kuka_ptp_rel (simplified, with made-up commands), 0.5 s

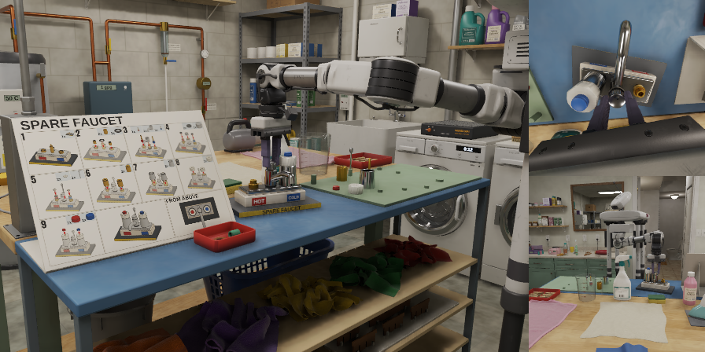R joints -83 101 92 81 79 90 -14, 679 390 984, 0 0 -100, -26 97 0, 27. Torso joints 650. Base. Camera -339 1082 1208, 82 -54 -21, -55 -84 1

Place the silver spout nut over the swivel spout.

PTP_REL {A1 -0.05, A2 -2.04, A3 -2.35, A4 0.06, A5 2.31, A6 1.92, A7 58.78}
GRIP(0.1)
